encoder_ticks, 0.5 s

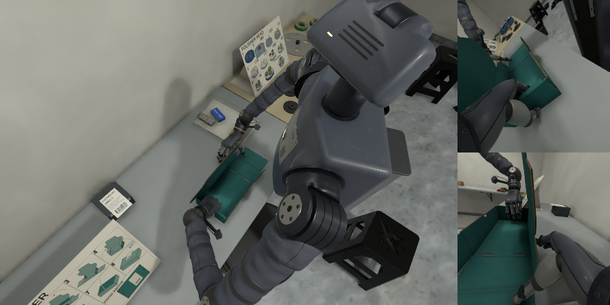R joints 3 52 -58 77 -31 38 83, 277 -203 27, -23 53 -81, 68 69 26, 96, tips 20 -23 119, 22 98 126, 4 106 126, -12 107 122, -28 104 102. L joints 27 37 -77 90 78 -45 -80, 304 82 23, 7 -4 -100, 40 92 0, 4, tips 18 -41 123, 23 -60 123, 2 -59 120, -15 -59 118, -30 -82 109. Torso joints 910. Base. Camera 219 409 1077, 7 -52 -85, -97 -23 6
2081,2638,1389,2928,1700,2485,2995,96,20,-23,119,22,98,126,4,106,126,-12,107,122,-28,104,102,2350,2466,1169,3067,2931,1534,1141,4,18,-41,123,23,-60,123,2,-59,120,-15,-59,118,-30,-82,109,910,0,0,2048

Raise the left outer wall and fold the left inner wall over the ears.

2059,2601,1421,2866,1719,2543,2917,93,-3,3,124,23,97,126,4,106,126,-13,107,122,-28,104,102,2350,2467,1172,3068,2933,1536,1143,12,18,-38,124,25,-67,124,1,-67,122,-17,-66,119,-31,-87,109,909,0,0,2048
